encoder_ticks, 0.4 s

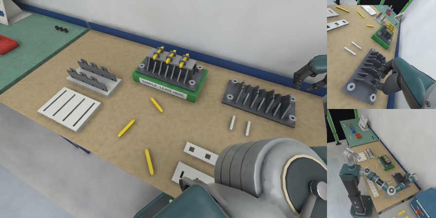R joints 109 128 -88 74 110 -96 -77, 122 -664 144, 0 -2 -100, 89 46 0, 17, tips 15 31 125, 23 63 125, 6 62 125, -10 40 65, -21 39 59. Torso joints 686. Base. Head -35 56. Camera 107 -47 546, 46 -32 -83, -57 -82 0
3291,3503,1052,2889,3298,956,1167,17,15,31,125,23,63,125,6,62,125,-10,40,65,-21,39,59,686,0,0,2048,1650,2685

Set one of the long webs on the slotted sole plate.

3281,3498,1074,2891,3299,946,1178,17,15,31,125,23,63,125,6,62,125,-10,40,66,-21,39,59,686,0,0,2048,1651,2685
